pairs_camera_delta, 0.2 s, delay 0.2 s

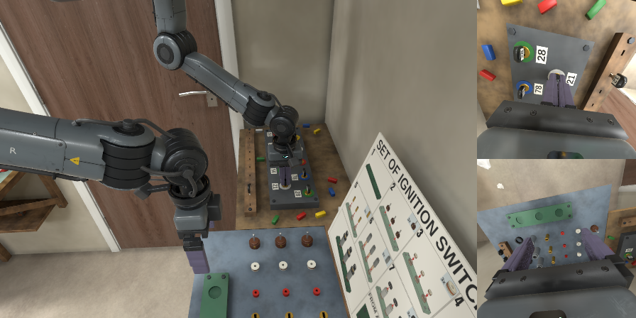R -66 163 580, 10 80 59, 2 -60 80, 94. L 146 64 942, 10 80 59, -99 7 8, 6. Base. Camera 652, -10 -80 -59

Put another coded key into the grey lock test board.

R: position x=+0 y=+0 z=+0 | L: position x=+0 y=+1 z=+1 rotation rx=-0.1 ry=+0.1 rz=+0.0 grip=+14 | base forward=+0 left=+0 turn_left=+0.0
